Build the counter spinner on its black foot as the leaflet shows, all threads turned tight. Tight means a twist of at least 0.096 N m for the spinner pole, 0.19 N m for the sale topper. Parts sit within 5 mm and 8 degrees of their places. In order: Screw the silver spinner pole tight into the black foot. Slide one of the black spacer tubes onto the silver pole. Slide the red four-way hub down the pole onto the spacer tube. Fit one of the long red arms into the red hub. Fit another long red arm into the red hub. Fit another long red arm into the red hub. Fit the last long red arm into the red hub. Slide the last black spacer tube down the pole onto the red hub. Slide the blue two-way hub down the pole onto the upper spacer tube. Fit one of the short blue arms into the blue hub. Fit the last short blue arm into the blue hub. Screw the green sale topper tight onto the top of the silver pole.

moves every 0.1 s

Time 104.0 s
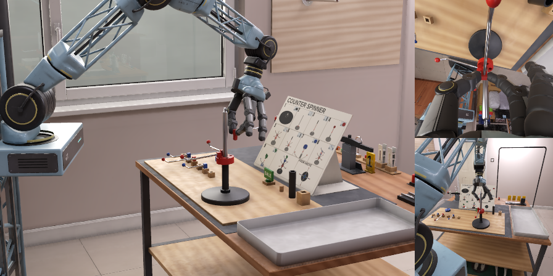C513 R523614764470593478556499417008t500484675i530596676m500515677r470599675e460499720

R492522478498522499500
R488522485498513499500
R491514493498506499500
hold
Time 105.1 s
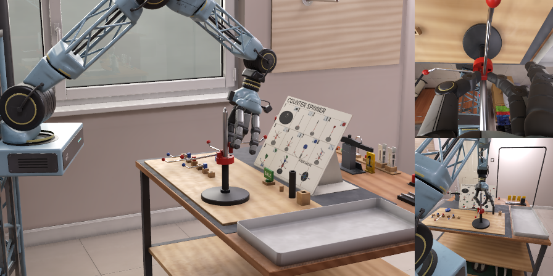C513 R520622759468593481539495408008t500484675i530596676m500515677r470599675e460498718

R500508500
R500508499500501500500
R500506500500501500500
R500504500
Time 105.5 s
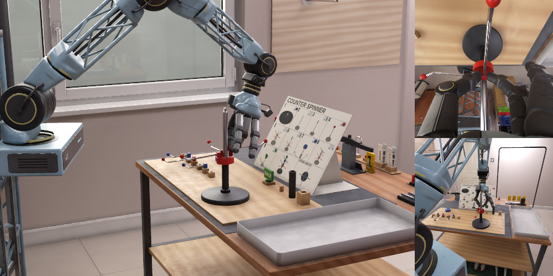C513 R520625759467593482537495407008t500484675i530596676m500515677r470599675e461500718

hold
hold
hold
R500502500500499500500
R500504500500498500500
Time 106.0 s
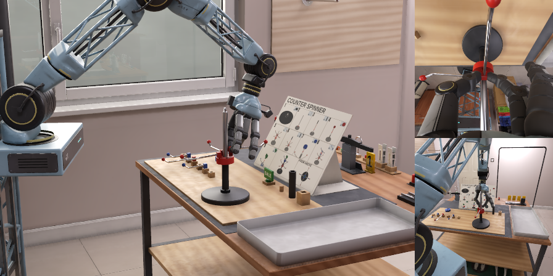C513 R520626759467593482537495407008t500484675i530596676m500515677r470599675e461500718

R500506501500498500500
R500505501500498500500t500513494i500499500m500479490r500499500
R500503500t500504498m500492497
Rt500499500i500501500m500500501r500501500
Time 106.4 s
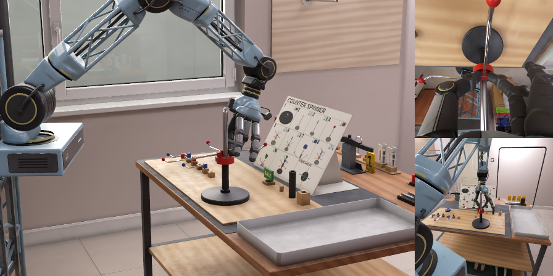C513 R520628759467593481540495408008t500483675i530595676m500515678r470597675e462501718

Ri500501500m500501500r500501500
hold
Rt500499500m500500499
Rt500497500m500502500
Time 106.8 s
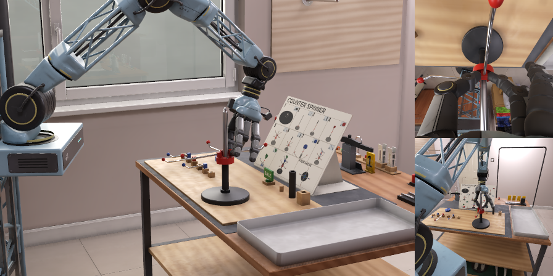C513 R520628759468593481540495408012t500482676i530596676m500517678r470599675e462501718

Rt500492500i500509495m500507500r500508495
Rt500492500i500517490r500514491
Rt500495500i500522486m500504500r500515490
R500498501r500516489
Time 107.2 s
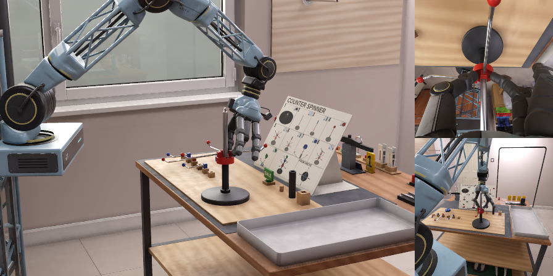C513 R520628759468593481540495408025t500475676i530611667m500523678r470610668e462501718

R502493502i500512491r500513490
R505484503501499500500i500507494r500509493
R509475505i500505496e497496498
R509470510501492501500r500504496e498497501
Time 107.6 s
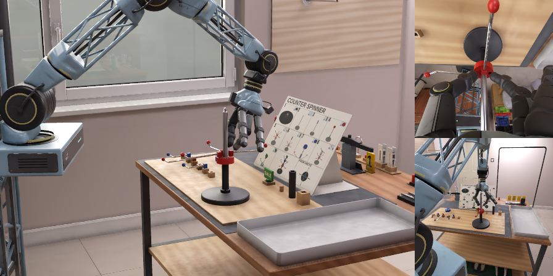C513 R522622760468593482541496409026t500474676i530623658m500523678r470622659e461499718

R509467517503480502500r500502498
R503474526503470502500r500502498
R494487531501464501500
R488498536500460500500e496498520
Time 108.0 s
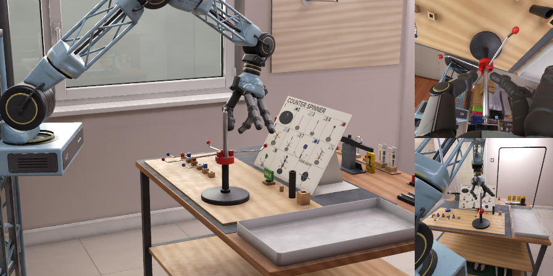C513 R523611770475593473573500432026t500474676i530625657m500523678r470622659e459498723

R485500539500459500500e495497519
R482500539499459500500r500503497e492494519
R479500541499459500500e490492518
R476501543500459500500e489492516
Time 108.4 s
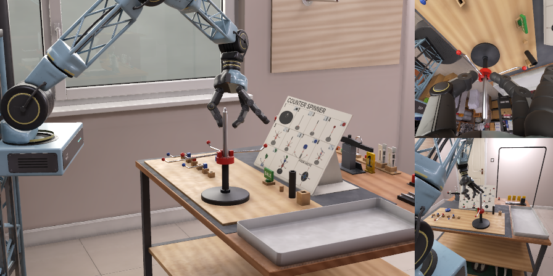C513 R516611787496593462599500488026t500474676i530624657m500523678r470622659e456496731

R474502543500460500500e488492514
R472505543500460500500e489493513
R471511543500460500500e492495513
R471518541500459500500e495497512
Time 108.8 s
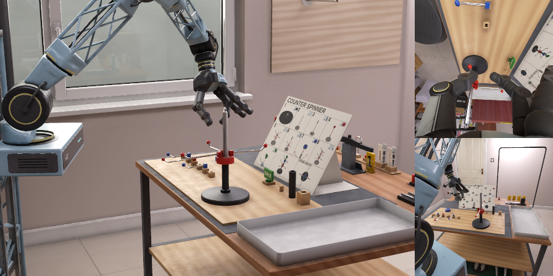C513 R505614806519592466588500548026t500474676i530624657m500523678r470622659e452493738

R470524539500459499500e498500511
R468528538500460499500e500504512
R468531538500460499500e503507512
R469532537500460499500
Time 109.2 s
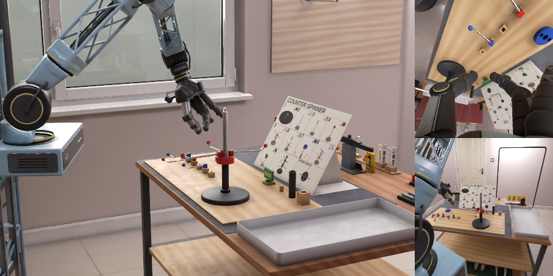C513 R492626824537591482544500590026t500474676i530624657m500523678r470622659e452495744

R470532536501460499500
R470533536501460500500e510513511
R471533535501460500500e513517510
R475528530501466499500e512516509
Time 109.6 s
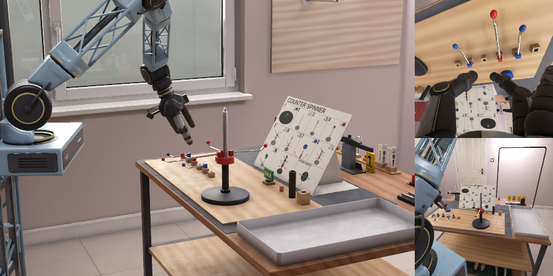C513 R479639841542591506484501599026t500474676i530624657m500523678r470622659e456501750

R482520521501475499500
R490511512501486500500
R497505504501495501500
R500501500501499501500
